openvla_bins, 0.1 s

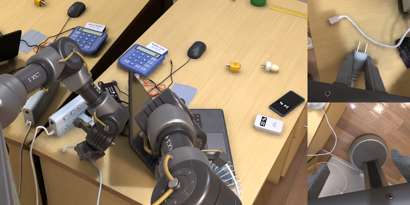R 46 210 1111, -3 72 69, 31 67 -68, 110. L -222 171 1718, -31 34 89, 81 -39 44, 20. Camera 1337, 3 -72 -69

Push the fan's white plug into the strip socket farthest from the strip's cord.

128 128 128 128 128 128 255 128 128 128 128 128 128 0
